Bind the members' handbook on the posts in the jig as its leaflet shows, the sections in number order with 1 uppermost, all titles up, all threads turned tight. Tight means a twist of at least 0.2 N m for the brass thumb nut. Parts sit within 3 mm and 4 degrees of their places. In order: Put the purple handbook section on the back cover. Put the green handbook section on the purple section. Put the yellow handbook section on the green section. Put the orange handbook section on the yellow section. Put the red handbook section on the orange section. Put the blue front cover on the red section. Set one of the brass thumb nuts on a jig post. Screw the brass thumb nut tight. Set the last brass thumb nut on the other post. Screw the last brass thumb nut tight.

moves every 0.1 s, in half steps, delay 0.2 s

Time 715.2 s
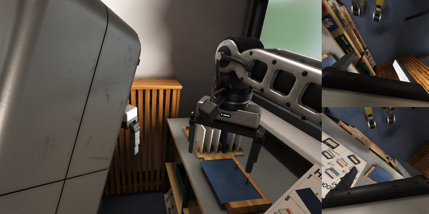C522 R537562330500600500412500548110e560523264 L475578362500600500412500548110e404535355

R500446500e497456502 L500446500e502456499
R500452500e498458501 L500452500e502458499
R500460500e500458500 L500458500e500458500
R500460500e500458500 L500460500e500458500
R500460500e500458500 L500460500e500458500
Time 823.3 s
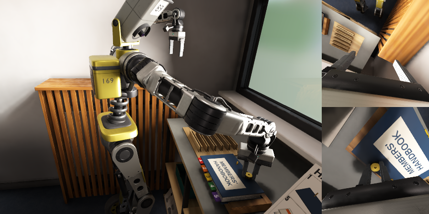C522 R593627386500600500417500556023e533547354 L527532534500600500459500591110e466489571

R501498497501614502500
R501498497500614500500
R501498497500614500500
R501498497500614500500
R501498497500614500500
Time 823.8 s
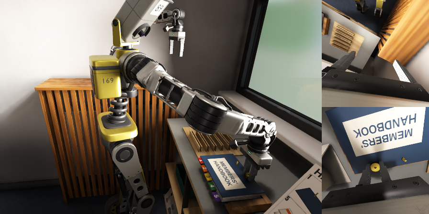C522 R593627386500600500495500600023e533547354 L527532534500600500459500591110e466489571

R501498497500614500500
R501498497500614500500
R501498497500614500500
R501498497500614500500
R501498497500614500500
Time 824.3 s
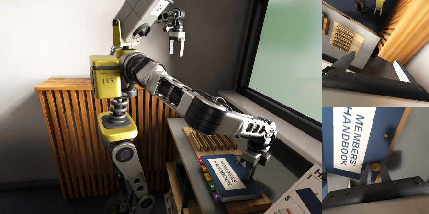C522 R593627386500600500589500546023e533547354 L527532534500600500459500591110e466489571

R501498497500614500500
R501498497500614500500
R501498497500606500522
R501498497500570500500
R500498500500530500500
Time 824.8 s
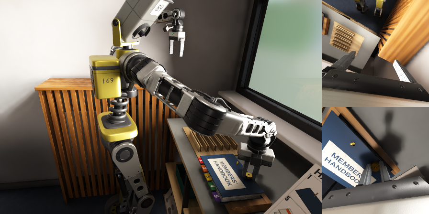C522 R593627386500600500585500447026e533548354 L527532534500600500459500591110e466489571

R498500501500508500500
hold
hold
hold
R500500500500454500500
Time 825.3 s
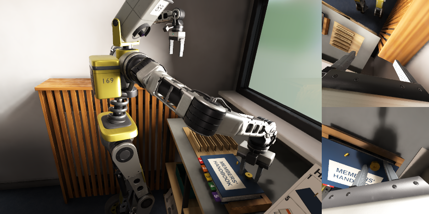C522 R593627386500600500570500429045e533548354 L527532534500600500459500591110e466489571

R500500500500408500500
R500500500500390500500
R500500500500388500500e505494502
R500500500500388500500
R502498499500388500500
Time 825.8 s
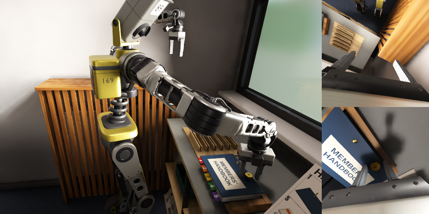C522 R593627386500600500600500495045e533547354 L527532534500600500459500591110e466489571

R500500500500388500500
R501500502500388500500
R500500500500386500500
R500500500500386500500
R500500500500388500500
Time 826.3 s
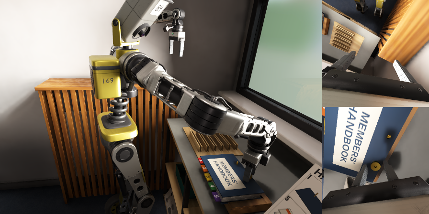C522 R593627386500600500563500577045e533547354 L527532534500600500459500591110e466489571

R500500500500388500500
R500500500500388500500
R500500500500388500500
R500500500500388500500
R500500500500388500500
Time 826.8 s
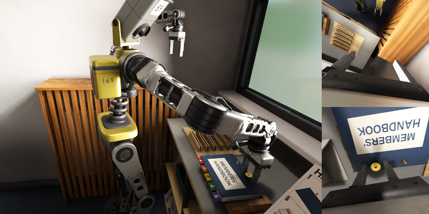C522 R593627386500600500465500594045e533547354 L527532534500600500459500591110e466489571

R500500500500388500500
R500500500500388500500
R500500500500388500500
R500500500500388500500
R500500500499388498500
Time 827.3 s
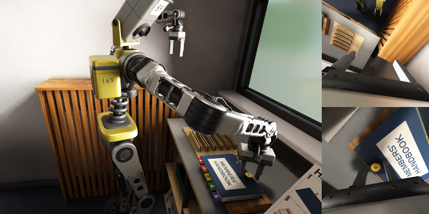C522 R593627386500600500402500518045e533547354 L527532534500600500459500591110e466489571

R500500500499388498500e502492499
R500500500500388500500
R500500500500388500500
R500502500500388500500
R500500500500388500500
